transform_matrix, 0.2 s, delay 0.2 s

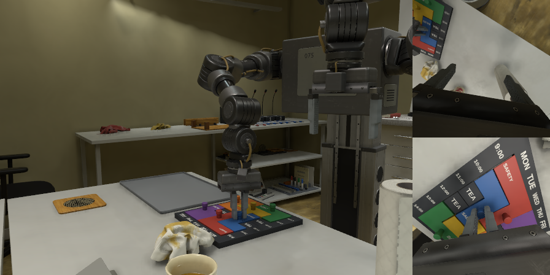R 546 -36 783, 0 0 -100, 85 -52 0, 16. L 577 259 1041, 0 0 -100, 0 100 0, 110. Camera 1250 557 1122, -69 -71 -13, -71 70 -2
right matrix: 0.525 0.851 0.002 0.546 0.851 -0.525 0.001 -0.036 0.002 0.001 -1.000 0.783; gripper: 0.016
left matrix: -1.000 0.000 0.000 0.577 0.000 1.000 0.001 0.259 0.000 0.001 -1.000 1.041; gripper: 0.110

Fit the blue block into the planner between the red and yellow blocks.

right matrix: 0.525 0.851 0.003 0.547 0.851 -0.525 0.001 -0.036 0.002 0.002 -1.000 0.783; gripper: 0.034
left matrix: -1.000 -0.002 0.000 0.578 -0.002 1.000 0.001 0.259 0.000 0.001 -1.000 1.040
